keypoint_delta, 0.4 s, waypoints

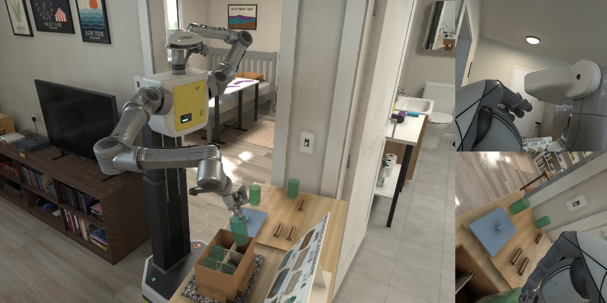R 45 658 921, 36 92 -14, 34 1 94, 0, tips 17 43 134, 19 55 135, 7 48 68, -11 46 61. L -173 225 1612, -22 48 -85, -75 47 46, 104, tips 9 10 133, 25 -112 135, 6 -113 135, -11 -113 131. Camera 904, 0 41 91, 100 0 0

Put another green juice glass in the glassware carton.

R489514467497501497498501497t504530485i506470483m500500500r500499501 L500500500t500500500m500500500
